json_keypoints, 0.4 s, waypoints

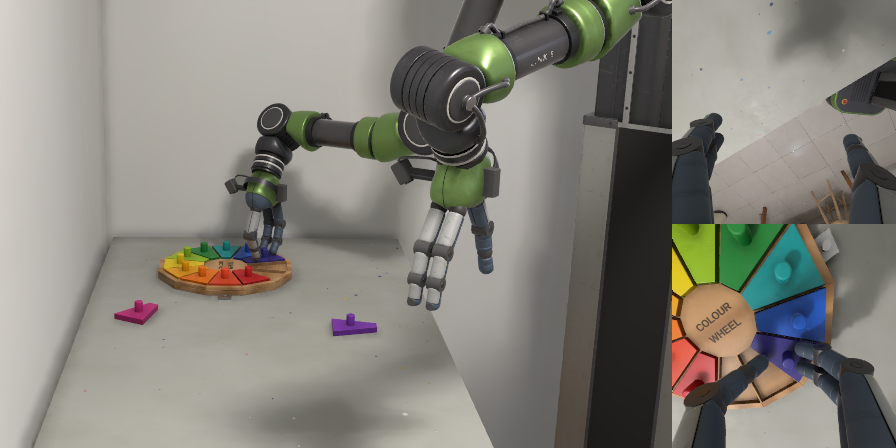R 131 -667 37, -1 -1 -100, -99 -17 1, 29, tips 0 -25 145, 12 20 147, -12 20 147. L 682 29 276, 0 0 -100, -100 0 0, 126, tips 0 75 145, 12 -74 147, -12 -74 147. Base. Camera 1763 577 680, -80 -53 -28, -56 83 3
{"right": {"points": [132.8, -666.4, 157.0, 155.2, -663.0, 36.7, 107.3, -671.2, 37.3], "thumb": [0.0, -25.5, 144.7], "index": [11.5, 20.3, 146.6], "middle": [-11.5, 20.2, 146.6]}, "left": {"points": [682.3, 28.5, 396.0, 609.2, 28.6, 276.0, 755.3, 28.7, 276.0], "thumb": [0.0, 75.2, 145.4], "index": [11.5, -74.1, 146.5], "middle": [-11.5, -74.1, 146.5]}, "base": [0.0, 0.0, 0.000]}

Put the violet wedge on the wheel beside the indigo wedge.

{"right": {"points": [137.2, -657.3, 180.6, 157.6, -653.3, 60.3, 113.5, -662.4, 61.0], "thumb": [0.0, -21.7, 145.8], "index": [11.5, 20.4, 146.5], "middle": [-11.5, 20.3, 146.6]}, "left": {"points": [682.1, 28.5, 396.1, 609.1, 28.6, 276.1, 755.2, 28.6, 276.1]}, "base": [0.1, 0.0, 0.000]}
